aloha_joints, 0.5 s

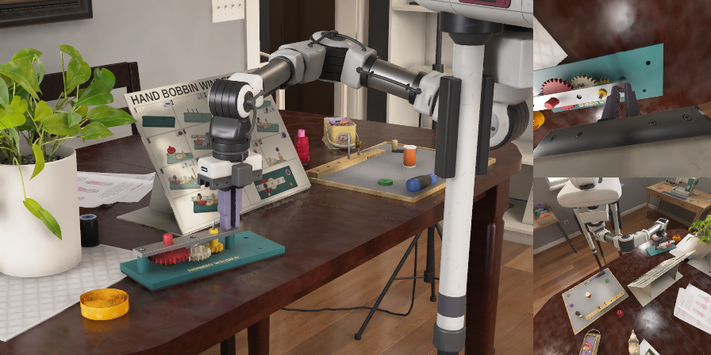R joints -33 106 -93 101 -77 84 114, 304 511 70, 3 2 -100, 31 -95 -1, 10. Torso joints 660. Base. Camera -1139 999 583, 90 -35 -27, -36 -93 -1
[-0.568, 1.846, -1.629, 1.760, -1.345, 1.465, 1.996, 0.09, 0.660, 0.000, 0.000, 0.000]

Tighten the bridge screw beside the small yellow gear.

[-0.576, 1.920, -1.691, 1.758, -1.278, 1.396, 2.912, 0.00, 0.660, 0.000, 0.000, 0.000]
